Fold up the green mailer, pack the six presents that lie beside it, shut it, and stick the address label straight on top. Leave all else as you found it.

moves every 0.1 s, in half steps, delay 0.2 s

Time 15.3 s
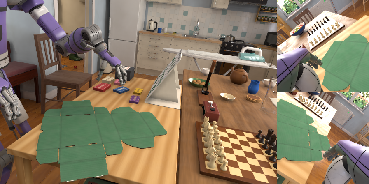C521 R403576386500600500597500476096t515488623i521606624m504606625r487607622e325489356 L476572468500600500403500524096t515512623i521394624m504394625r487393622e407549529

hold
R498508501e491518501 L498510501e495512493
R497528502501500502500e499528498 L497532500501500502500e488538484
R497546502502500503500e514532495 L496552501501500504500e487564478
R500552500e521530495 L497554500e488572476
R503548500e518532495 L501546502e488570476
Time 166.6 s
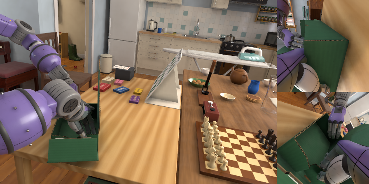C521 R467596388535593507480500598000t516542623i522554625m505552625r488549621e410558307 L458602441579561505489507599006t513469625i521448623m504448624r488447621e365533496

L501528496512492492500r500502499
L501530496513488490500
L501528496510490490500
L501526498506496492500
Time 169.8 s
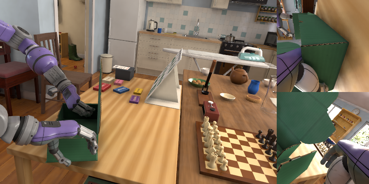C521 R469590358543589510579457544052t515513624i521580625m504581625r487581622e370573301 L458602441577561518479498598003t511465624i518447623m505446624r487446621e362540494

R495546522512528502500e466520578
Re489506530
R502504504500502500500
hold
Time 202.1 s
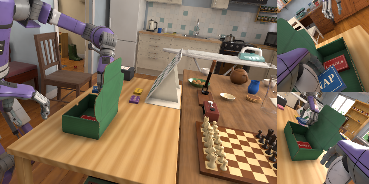C521 R428577381522596514582474551052t515513625i521580625m504580625r487581622e334504353 L467580455500600499493501600053t515489624i521421625m504421626r488423621e437532547

L499584492498522498500
L498562498500514498500
L500540498500508500500t500486499i500508499m500506499r500501500
L500520500500504500500t500495500i500503500m500502500
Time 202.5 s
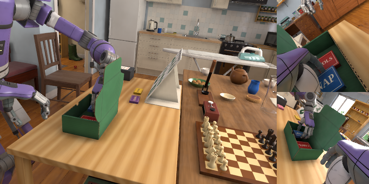C521 R428577381522596514582474551052t515513625i521580625m504580625r487581622e334504353 L466600449500600499514501599053t515489624i521421625m504421626r488423621e435541535

Lt500501500i500499500m500499500r500499500
L500506502i500498500m500498500r500498500
L500506502502500500500t500501500i500498500m500497500r500497500
Lt500502500i500497500m500497500r500497500
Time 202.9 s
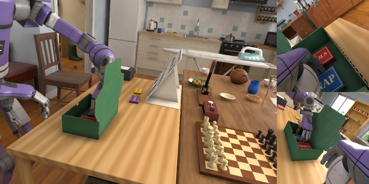C521 R428577381522596514582473551052t515513625i521580625m504580625r487581622e334504353 L466605449500600498518502598056t515491625i521420626m504421626r488422621e435543533

Lt500505500i500494500m500491500r500493500
Lt500506500i500492500m500488500r500490500
Lt500503500m500488500
Lm500492500
Lt500499500
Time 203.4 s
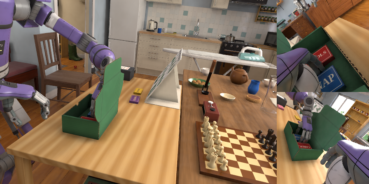C521 R428577381522596514582473551052t515513625i521580625m504580625r487581622e334504353 L466605449500600499518501598068t515496625i521413626m504413625r488414621e434544533

hold
Lm500500499
Lm500501500
Lm500502500
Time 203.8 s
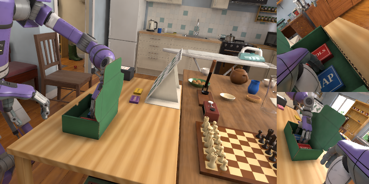C521 R428577381522596514582473551052t515513625i521580625m504580625r487581622e334504353 L466605449500600499518501598073t515496625i521411626m504406625r488410621e434544533

L500490500m500503500
L500448500m500503500e513472513
L502400500t500504500i500496500m500498500r500496500e521452521
L500376502t500510500i500490500m500492500r500490500e523444522
L497386510t500511500i500490500m500489500r500489500e516450523
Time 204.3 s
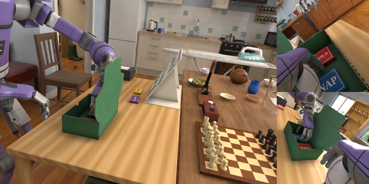C521 R428577381522596514582473551052t515513625i521580625m504580625r487581622e334504353 L466598449500600499518501598071t515496625i521410626m504409625r488410621e436541534

L503434546i500493500e501470546
L508490587m500497500e485492571
L512520613e472502584
L516518621e468498584
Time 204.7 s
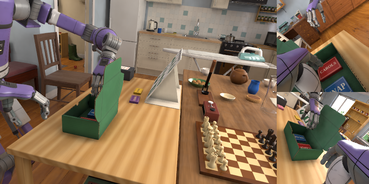C521 R428577381522596514582473551052t515513625i521580625m504580625r487581622e334504353 L466579456500600499518500598094t515508624i521398626m504398625r488398621e438531541

L517514624e464492582
L517514622e465490574
L519512624e463486568
L519512624
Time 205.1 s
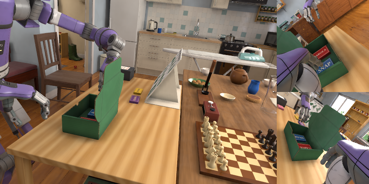C521 R428577381522596514582473551052t515513625i521580625m504580625r487581622e334504353 L470583481500600499518501598095t515508624i521398626m504398625r488398621e432531559

L519510626
L517512624
L517510624
L517510626
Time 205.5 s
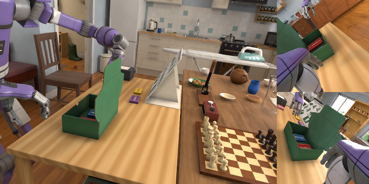C521 R428577381522596514582473551052t515513625i521580625m504580625r487581622e334504353 L473585508500600499518501598095t515508624i521398626m504398625r488398621e423528573

L515510623e480482525
L515512625
L517512628
L515518623
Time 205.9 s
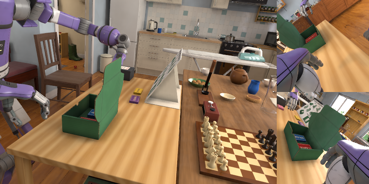C521 R428577381522596514582473551052t515513625i521580625m504580625r487581622e334504353 L477587534500600499518501598095t515508624i521398626m504398625r488398621e417525580

L514530613
L513542597
L508530559
L505512518
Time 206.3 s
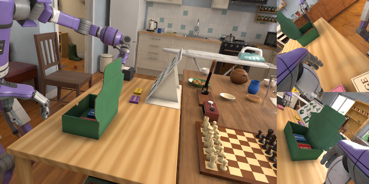C521 R428577381522596514582473551052t515513625i521580625m504580625r487581622e334504353 L479592560500600498518502598095t515508624i521398626m504398625r488398621e417526580

hold
L500500498
hold
hold
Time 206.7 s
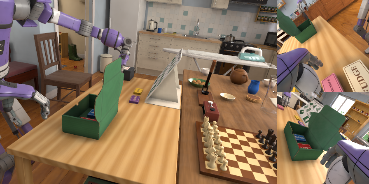C521 R428577381522596514582473551052t515513625i521580625m504580625r487581622e334504353 L480595565500600499518501598095t515508624i521398626m504398625r488398621e420528576

L498522504500498500500
L498542506
L498550504500498500500
L500544502t500498500m500503500r500504500
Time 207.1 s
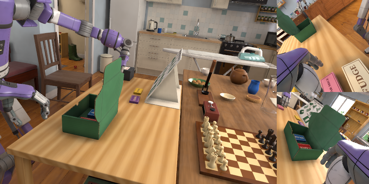C521 R428577381522596514582473551052t515513625i521580625m504580625r487581622e334504353 L480598565500600499517501598095t515508624i521398626m504398625r488398621e420528576

L500530500t500495500i500502500m500505500r500506500
L500516498m500505500
L500506500t500497500i500503500
Li500504500
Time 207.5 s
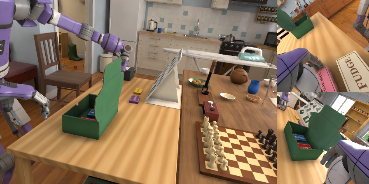C521 R428577381522596514582473551052t515513625i521580625m504580625r487581622e334504353 L480606566500600499517501599088t515504625i521400626m504402625r488403621e423533571

Lt500497500i500501500m500501500
Lt500492501i500502500m500503500r500504500
Lt500496500i500503499m500505500r500506500
Lt500497499m500505500r500506500
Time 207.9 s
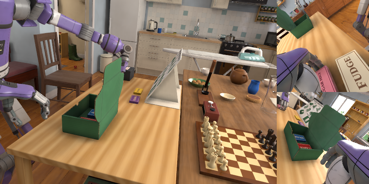C521 R428577381522596514582473551052t515513625i521580625m504580625r487581622e334504353 L480606566500600499517501599082t515501625i521403626m504404625r488404621e423533570

Lt500498499i500504499m500505500r500506500
Lt500502500i500506500m500505500r500501500
Li500507500m500501500
Li500507500m500499500
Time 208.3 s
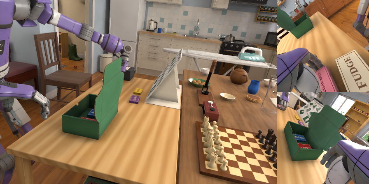C521 R428577381522596514582473551052t515513625i521580625m504580625r487581622e334504353 L480606566500600499517501599073t516498624i521409625m504410625r488411621e423533570

Lt500495500i500502500m500501500r500501500
Lt500487501i500504501m500503500r500502500
Lt501481500i500507500m500505499r500503500
Lt501481500i500511500m500505500r500503500
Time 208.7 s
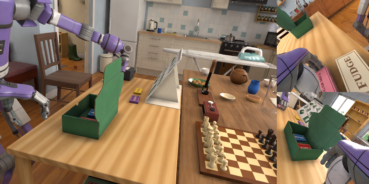C521 R428577381522596514582473551052t515513625i521580625m504580625r487581622e334504353 L480606566500600499517501599073t515499624i521412625m504411625r488411621e423533570

L500492500i500512500m500506500
L500482500r500503500
L500462500
L500450500e486470533
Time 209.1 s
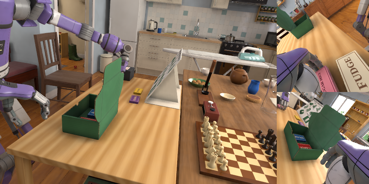C521 R428577381522596514582473551052t515513625i521580625m504580625r487581622e334504353 L480605566500600499517501599070t516497625i521412625m504412625r488412621e423533571

L500464500
hold
L500498500
hold
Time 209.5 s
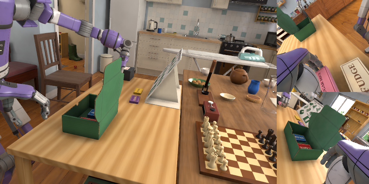C521 R428577381522596514582473551052t515513625i521580625m504580625r487581622e334504353 L480597566500600500517500599070t516497625i521412625m504412625r488412621e420528576

L498498496500498500500
L494484470500486500500
L486468441500476500500
L480460420500470500500
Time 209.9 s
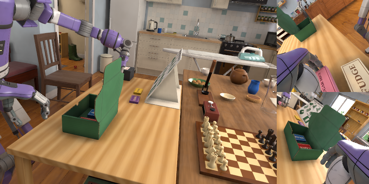C521 R428577381522596514582473551052t515513625i521580625m504580625r487581622e334504353 L480597565500600500515500599070t516497625i521413625m504412625r488412621e420528577

L475468398500464500500
L468476379498462500500t499481500i499511500r500503500
L461482371498460500500
L457486375498460500500
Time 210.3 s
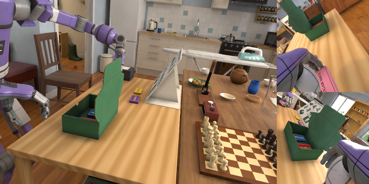C521 R428577381522596514582473551052t515513625i521580625m504580625r487581622e334504353 L475590546500600501492499600070t516497625i521413625m504412625r488412621e410522587

L451486376498460500500e496486506
L444486380498460500500
L440488386498462498500
L434490387498464500500
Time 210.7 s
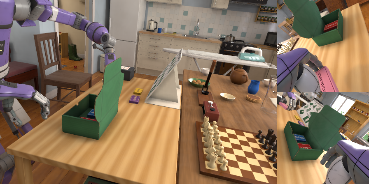C521 R428577381522596514582473551052t515513625i521580625m504580625r487581622e334504353 L466587520500600501463499593070t515497625i521413625m504412625r488412621e406519590

L434488387496462500500
L440486386498460500500
L456482381498458498500
L475480372498458498500
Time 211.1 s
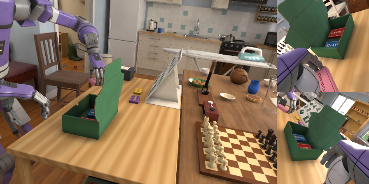C521 R428577381522596514582474551052t515513625i521580625m504580625r487581622e334504353 L452585496500600500440500580070t515497625i521413625m504412625r488412621e410524586

L495478369498460500500e572576359
L511478372500462500500e565554346
L525474373500464500500e556536337
L533478374500466500500e541522339
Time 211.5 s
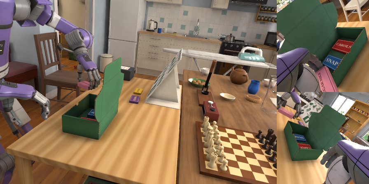C521 R428577381522596514582474551052t515513625i521580625m504580625r487581622e334504353 L448581469500600499419501558070t515497625i521413625m504412625r488412621e424541564

L539488374500468500500e527510344
L540508383500470498500e508502358
L537544396500472498500e490508379
L530578420500478498500e478518410
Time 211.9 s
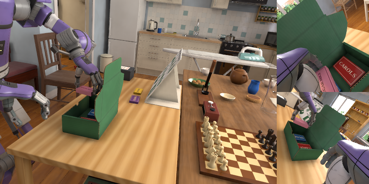C521 R428577381522596514582474551052t515513625i521580625m504580625r487581622e334504353 L456577442500600499407500536070t515497625i521413625m504412625r488412621e433547530

L520594447500486498500e474526442
L510586477500494498500
L505572492
L504548498498500500500t500487500i500508500m500504500r500502500
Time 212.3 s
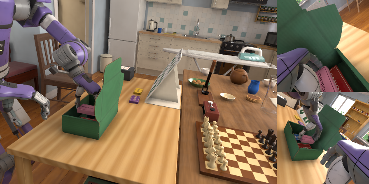C521 R428577381522596514582473551052t515513625i521580625m504580625r487581622e334504353 L461593427500600500403500522070t515497625i521413625m504412625r488412621e430549509

L502524502t500496500i500502500m500501500r500501500
Lt500501500i500499500m500499500r500499500
Lt500501500i500498500m500498500r500498500
Lt500501500i500498500m500498500r500497500
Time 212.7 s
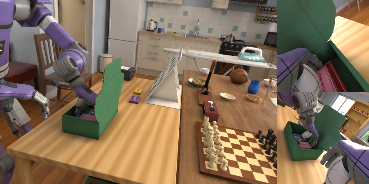C521 R428577381522596514582473551052t515513625i521580625m504580625r487581622e334504353 L461601427501600500402501522072t515499624i521412625m504412626r487412621e427553508

Lt500502500i500498500m500497500r500497500
Lt500506500i500492500m500492500r500492500
Lt500505500r500492500
Lt500501500
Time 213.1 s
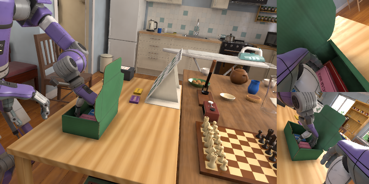C521 R428577381522596514582473551052t515513625i521580625m504580625r487581622e334504353 L461601427501600500402501522077t515501624i521409625m504409626r487409621e427553508

Lt500499500
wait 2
L500478500
L498456500
L494436502
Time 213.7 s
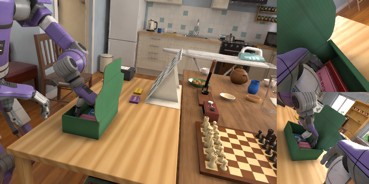C521 R428577381522596514582473551052t515513625i521580625m504580625r487581622e334504353 L461601427501600500402501522086t515504624i521403625m504403626r487401621e427553508

L491430509e520474505
L491434545
L494450586502502500500t500497500i500502500m500502500r500503500
L500474614t500495500i500505500m500504500r500506500
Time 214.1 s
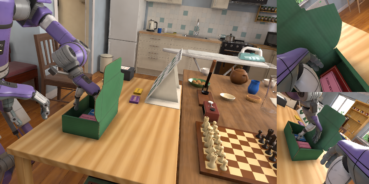C521 R428577381522596514582473551052t515513625i521580625m504580625r487581622e334504353 L460589428501600499402501522087t515504624i521403625m504403626r487401621e430550509

L503492625500502502500t500495500m500505500e501498624
L505504629500504502500t500498500i500501500m500501500e491492634
L507508631t500492501i500504501m500502500e480486635
L507510631502502500500t500498500i500501500m500501500e469478632
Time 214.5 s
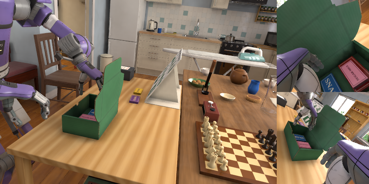C521 R428577381522596514582473551052t515513625i521580625m504580625r487581622e334504353 L459582449501600499403501523078t515499624i521407625m504406626r487407621e432549530

L505510631502502500500t500493500i500504500m500503500e461470630
L505508629t500503500i500499500m500501500e451458627
L503508625500502502500t500504500i500499500e444448618
L505506627e436436614
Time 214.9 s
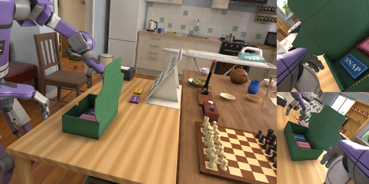C521 R428577381523596514582473551052t515513625i521580625m504580625r487581622e334504353 L461584477502600500403502525071t515494625i521410626m504408626r487407621e425544558

L505508629500504502500e433424604
L505508629e429412593
L503506627500502500500
L503506625
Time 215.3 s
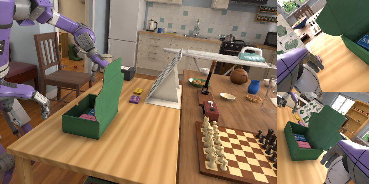C521 R428577381522596514582473551052t515513625i521580625m504580625r487581622e334504353 L461585504501600500404501527074t515498625i521409626m504409626r487407621e412531582

L505506629500502500500
L505506627
L505506625500502500500
L505508629
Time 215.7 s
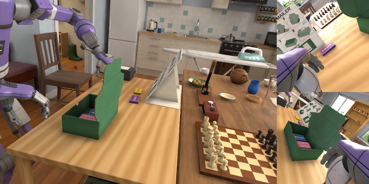C521 R428577381522596514582473551052t515513625i521580625m504580625r487581622e334504353 L462587531501600500404501529074t515498625i521409626m504409626r487407621e397511596

L505514627500502500500
L506532619500504500500
L505546601
L504534560e508506499
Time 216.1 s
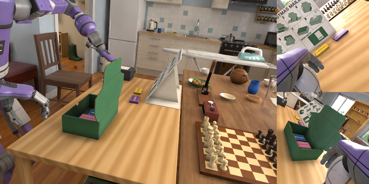C521 R428577381523596514582473551052t515513625i521580625m504580625r487581622e334504353 L463589558501600500405501531074t515498625i521409626m504409626r487407621e389497598

L502512522
hold
hold
L498520498
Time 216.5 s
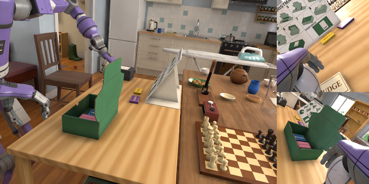C521 R428577381522596514582473551052t515513625i521580625m504580625r487581622e334503353 L463595572501600499405501532074t515498625i521409626m504409626r487407621e390496598

L496540500
L498550500
L500546500t500499500i500501500m500503500r500503500
L500530500t500497500i500503500m500505500r500505500
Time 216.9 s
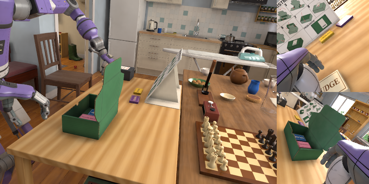C521 R428577381522596514582473551052t515513625i521580625m504580625r487581622e334503353 L463599571501600500405501532074t515498625i521409626m504409626r487407621e390499598

L500516502r500506500
Lt500497500i500503500m500503500
L500502500t500497500i500503500
Lt500497500i500503500m500504500r500503500
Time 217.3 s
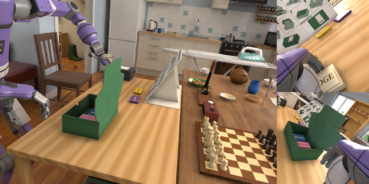C521 R428577381522596514582473551052t515513625i521580625m504580625r487581622e334503353 L463606572501600500405501532069t515496625i521411626m504413626r487412621e392505598

Lt500497500i500503500m500505500r500505500
Lt500497500i500503500m500505500r500505500
Lt500497500i500503500m500505500r500505500
Lt500497500i500504500m500505500r500505500
